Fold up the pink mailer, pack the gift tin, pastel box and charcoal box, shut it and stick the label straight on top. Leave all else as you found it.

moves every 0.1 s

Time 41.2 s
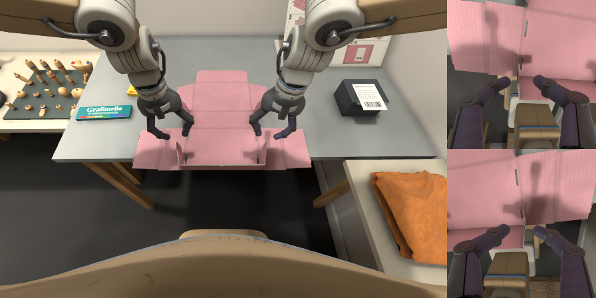C560 R533613326491599496598508484032t500475646i500524646e583518305 L472613326509600496598492517031t500524646i500477646e422519305 E500560

R493498501500538498500 L492499497500464502500
R491498502500551497500 L490499497500452502500
R491498501500554497500 L489499497500449502500i500499500
R490498502500554498500 L490499497500449502500
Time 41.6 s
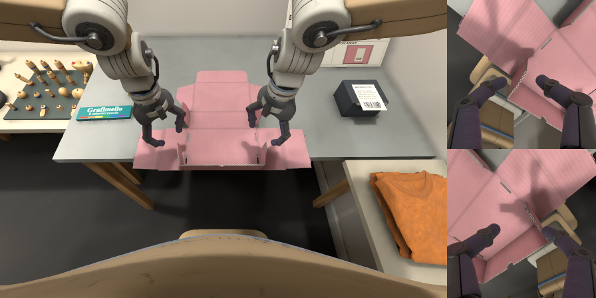C560 R530613328494600501563505423059t500462646i500537646e580521306 L467613325507600502565494576040t500529646i500472646e418522304 E500560

R490499502499555498500 L490500496500449502500e495505500
R489500502499555499500e482504502 L490501495499449501500e495504499
R488500502499554500500e482502501 L489501495499449500500e493499498
R487501502499554502500e485504501 L489503493498449498500e488501497
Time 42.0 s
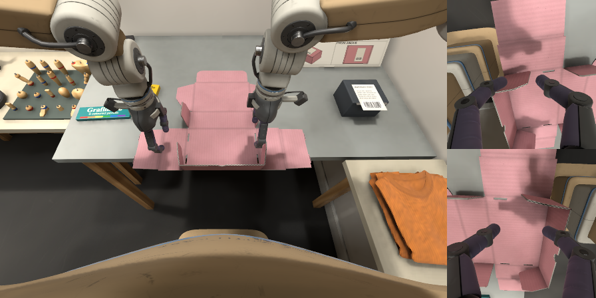C560 R525613329496600503490503401059t500462646i500537646e574523307 L463614324504600505497495600040t500529646i500472646e415523304 E500560

R486503502499554504500e490507501 L489505490497449495500e482507496
R484505503499553506500e495512502 L488508486497450492500
R483506503499554508500e499517503 L488510484497450490500
R483507503499554509500e499520502 L487512483497451488500
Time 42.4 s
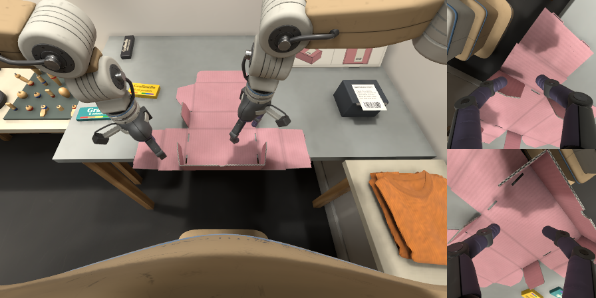C560 R518616331491599506423497436059t500461646i500537646e571528308 L458619319513599506432504573040t500529646i500472646e404528301 E500560

R483508503500553509500 L488512483497451488500
R483517503501548506500 L488513481498451487500
R483527504502541502500 L489515481500452486500
R486538504503526497500 L491525481507462485500
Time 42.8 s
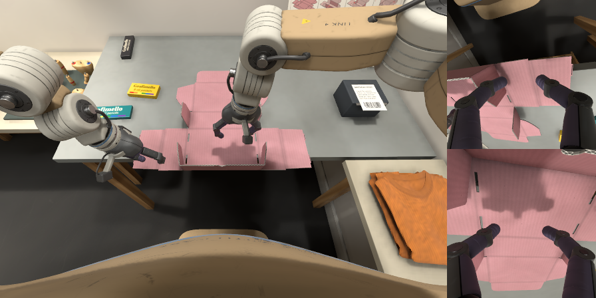C560 R511625333491599514400492495059t500461646i500538646e566537308 L453625312524595518403522514040t500529646i500472646e389537292 E500560

R490545504504511493500 L495535481516473484500
R494537502503502493500 L497533483520482487500
R498518500502499496500 L497521489517490493500
R501505500 L500513494515494497500
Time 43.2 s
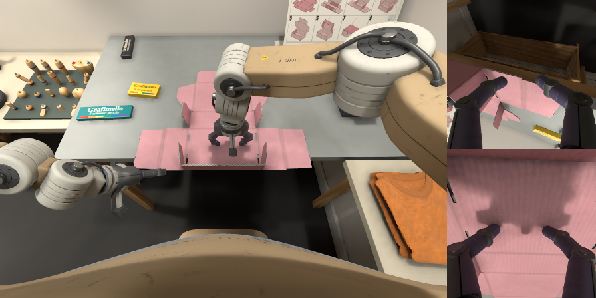C560 R509638335500599517400500499059t500461646i500538646e555546305 L453637307531583546406535498040t500529646i500472646e377557275 E500560

R503502500 L504509497514496498500
R502502499 L501510498514496498500e498541459
R501501498 L497511499515496499500e506544460
R501502498 L496512499515495499500e513543465
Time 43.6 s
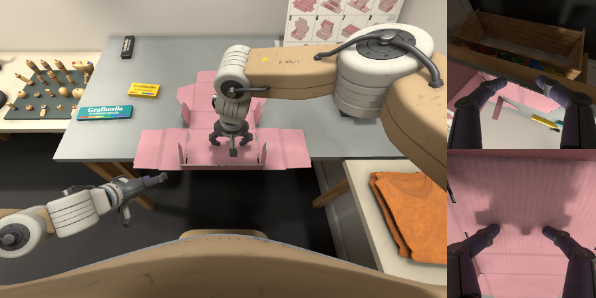C560 R509638335500598517400500499060t500461646i500537646e554547305 L452641306529574561407537498040t500529646i500472646e375572259 E500560

R501504499i500501501 L499513500520493499500e524550464
R501506499 L501516500527490500500e538557459
R502508498 L501517500533487502500e548557452
R502509498i500502502 L501511499526490502500e540539461
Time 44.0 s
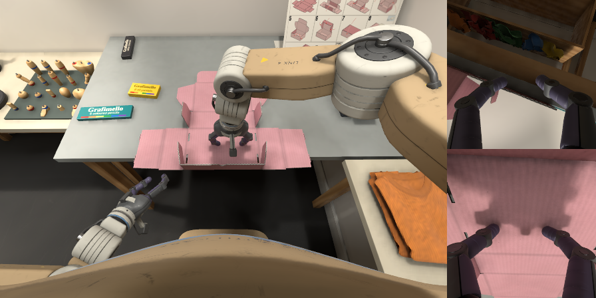C559 R509638336500598518400500499060t500461646i500537646e554547306 L452648308518547586408538499040t500529646i500472646e388593244 E500560

Rt500501501 L501505499514495502500
Rt500501501i500502502 L502499501505498501500
L502498501
Ri500503502
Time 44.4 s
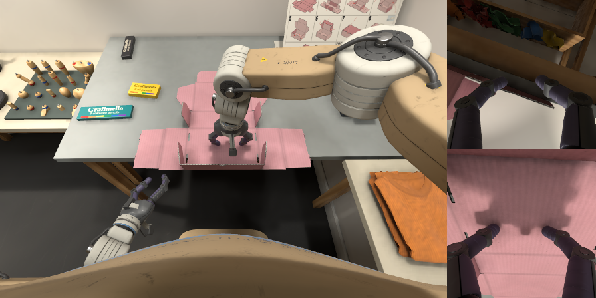C559 R509638336500598518400500499060t500461646i500537646e553547306 L451648308515541590407538499040t500529646i500472646e394597239 E500560

Rt500502501
Ri500503503
Ri500504503
L502499501
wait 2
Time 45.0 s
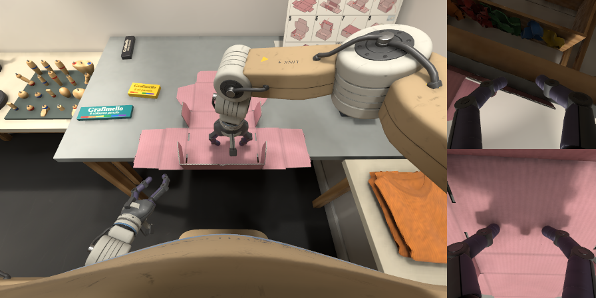C559 R509638336499598518400500499059t500461646i500537646e554547306 L452648308515541590407538499040t500529646i500472646e394598239 E500560

Rt500502500i500505502 L501499500501500500500
L501499502505498500500e508505493
L501500504510496500500e517511485
L502501504513495500500e524513482
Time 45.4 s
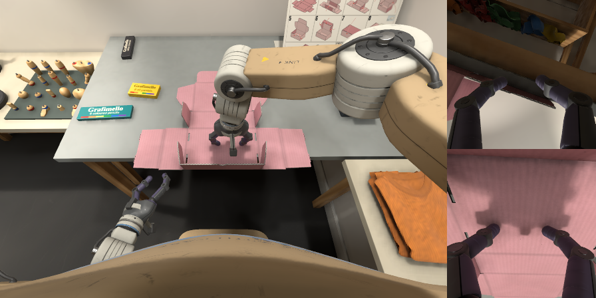C559 R509638336499598517400499499059t500461646i500537646e554547306 L452648309513534593407538499040t500529646i500472646e397600236 E500560

Ri500506502 L502501506514494500500e527514484
L501500512514494500500e530513489
L501499518511495499500e526511495
L500491514500500494500e495497501
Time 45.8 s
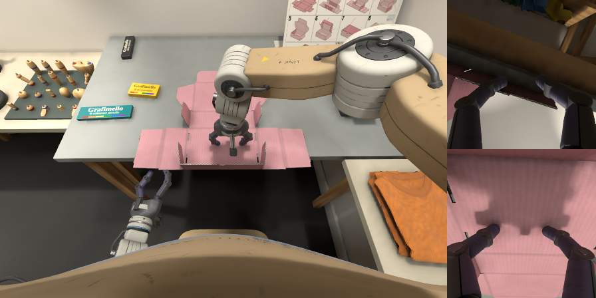C559 R509638336499598517400499499059t500461646i500537646e554547306 L452648313506517598407538499040t500529646i500472646e409605232 E500560

L500482508488506488500
L500478505481510485500
Ri500506502 L503479504478513485500
L504478504477516486500i500498501
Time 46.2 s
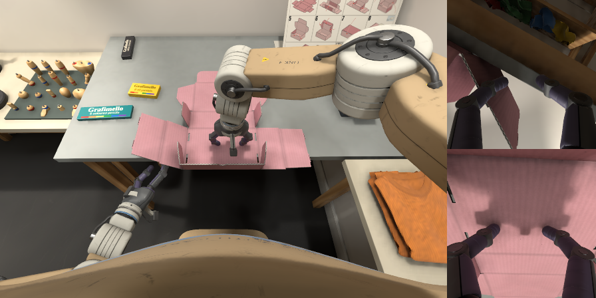C559 R509638336499598518400499499059t500461646i500537646e554547306 L452642317521534591416554499038t500529646i500474646e392596236 E500560

L505477505478517487500
Rt500502501 L506478507479518488500i500497501
L506479510480518488500
Ri500507503 L506478515480519487500i500497500
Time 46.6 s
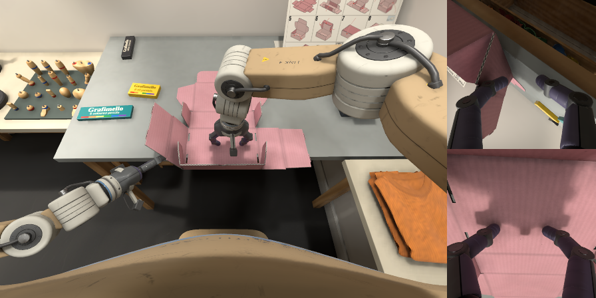C559 R509638336499598517400499499059t500461646i500537646e554547306 L455635319546550573426567500039t500529646i500473647e374576249 E500560

L508479519481520486500
Rt500502500 L511479523482520487500i500497500
Ri500508502 L514479524483521490500
L518479523483521495500i500497500
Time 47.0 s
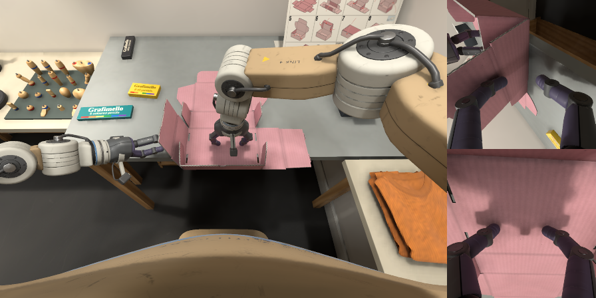C559 R509638336499598517400499499059t500461646i500537647e554547306 L460628327572553545440580500039t500529646i500472647e373567262 E500560

L519480522485519498500
L513486514490513500500
R501510498i500509502 L505492504496505502500
L497484499499502508500
